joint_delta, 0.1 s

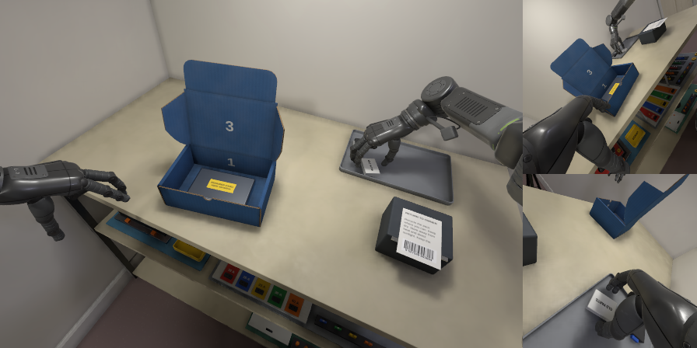R joints 89 51 -100 40 136 -79 -95, 555 -441 29, 0 0 -100, 25 97 0, 61, tips 15 10 124, 24 84 125, 6 86 125, -10 40 65, -21 39 59. L joints 81 71 -73 115 104 -52 -23, 441 214 133, 6 -13 -99, -48 87 -14, 96, tips 15 12 123, 24 -106 124, 7 -107 125, -10 -40 66, -22 -39 60. Torso joints 237. Base. Head -13 42. Camera 120 -19 524, 66 -16 -73, -22 -98 2

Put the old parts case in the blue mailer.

R486496506492501506490499t500499500i500501500m500499500r500500501l501499500 Lt500500500i500499500m500500500r500499499l500500499 B500500500
